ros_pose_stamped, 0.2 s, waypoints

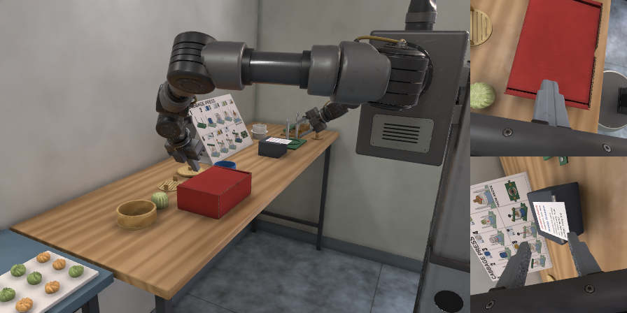R 523 -632 145, 82 0 -57, -57 0 -82, 50. L 625 96 159, 0 -57 -82, -100 0 0, 0. Base. Camera 8 998 549, 44 -84 -31, -88 -47 2
right_pose: {position: {x: 0.5229, y: -0.6320, z: 0.1450}, orientation: {x: -0.625, y: 0.627, z: -0.330, w: 0.328}}
right_gripper: {position: 0.0498}
left_pose: {position: {x: 0.6250, y: 0.0964, z: 0.1589}, orientation: {x: 0.675, y: -0.675, z: 0.210, w: 0.212}}
left_gripper: {position: 0.0000}
base: {forward: 0.0000, left: 0.0000, turn_left: 0.000}

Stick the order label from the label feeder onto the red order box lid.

right_pose: {position: {x: 0.5344, y: -0.6311, z: 0.1166}, orientation: {x: -0.627, y: 0.627, z: -0.328, w: 0.325}}
right_gripper: {position: 0.0388}
left_pose: {position: {x: 0.6251, y: 0.0966, z: 0.1588}, orientation: {x: 0.674, y: -0.675, z: 0.210, w: 0.213}}
